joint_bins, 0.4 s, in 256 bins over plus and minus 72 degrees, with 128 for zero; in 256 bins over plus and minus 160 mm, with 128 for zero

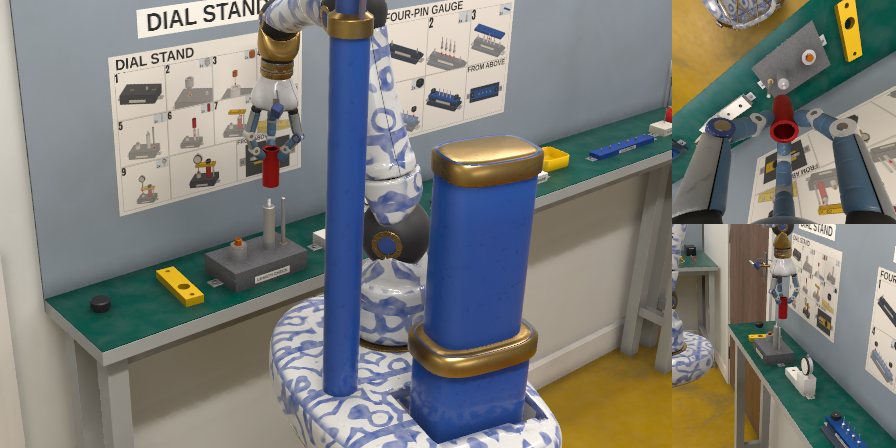R joints -47 10 -49 104 12 66 -45, 468 34 230, 6 5 -100, 78 63 8, 26, tips 0 -21 146, 18 10 146, -18 11 146. Torso joints 474. Base. Camera -1149 717 895, 81 -41 -42, -44 -90 2

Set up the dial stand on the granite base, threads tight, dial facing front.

125 123 130 134 124 125 128 20 128 128 128 128 128 128 128 128 128 128 128 128 128
